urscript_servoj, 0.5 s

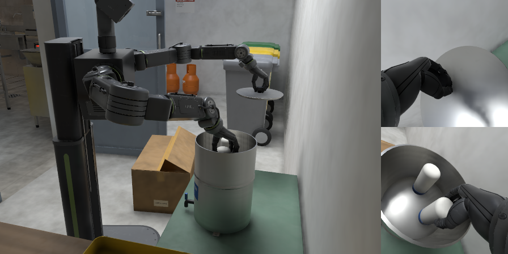R joints 106 69 -119 123 65 -44 39, 477 -230 291, -2 -1 -100, 90 44 -2, 44, tips 11 11 104, 18 69 105, 3 68 105, -10 62 102, -23 64 92. L joints 95 39 -92 57 91 -56 2, 705 287 387, 0 0 -100, -97 26 0, 18, tips 12 -23 104, 19 -54 105, 3 -53 105, -10 -48 102, -23 -50 92. Torso joints 663. Base. Camera 346 -1242 772, 2 94 -35, 100 -1 1
servoj([1.8473, 1.2069, -2.0739, 2.1456, 1.1323, -0.7765, 0.6725]) # right
rq_move(115) # right
set_thumb([0.011, 0.011, 0.104]) # right
set_index([0.018, 0.069, 0.105]) # right
set_middle([0.003, 0.068, 0.105]) # right
set_ring([-0.010, 0.062, 0.102]) # right
set_little([-0.023, 0.064, 0.092]) # right
servoj([1.6614, 0.6888, -1.5997, 0.9864, 1.5916, -0.9824, 0.0414]) # left
rq_move(198) # left
set_thumb([0.012, -0.023, 0.104]) # left
set_index([0.019, -0.054, 0.105]) # left
set_middle([0.003, -0.053, 0.105]) # left
set_ring([-0.010, -0.048, 0.102]) # left
set_little([-0.023, -0.050, 0.092]) # left
set_torso([0.663])
set_base([0.000, 0.000, 0.0000])

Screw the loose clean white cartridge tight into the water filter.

servoj([1.9456, 0.8645, -2.1944, 2.1944, 0.9609, -1.3872, 2.0227]) # right
rq_move(164) # right
set_thumb([0.016, 0.038, 0.098]) # right
set_index([0.017, 0.053, 0.103]) # right
set_middle([0.004, 0.058, 0.103]) # right
set_ring([-0.010, 0.063, 0.102]) # right
servoj([1.6647, 0.6874, -1.5978, 0.9809, 1.5945, -0.9866, 0.0368]) # left
rq_move(246) # left
set_thumb([0.014, -0.038, 0.100]) # left
set_index([0.017, -0.044, 0.102]) # left
set_middle([0.004, -0.051, 0.104]) # left
set_torso([0.662])
set_base([0.000, 0.000, 0.0001])
